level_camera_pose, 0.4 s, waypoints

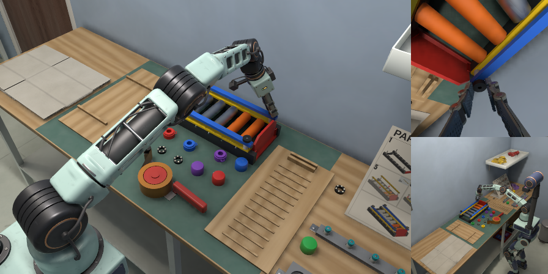R 249 802 962, 42 89 14, -31 0 95, 28. Base. Camera 924, 2 70 71, 100 -2 0
R562701491542589514469500595028 B500500500

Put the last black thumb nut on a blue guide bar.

R562700491545589508484499599040
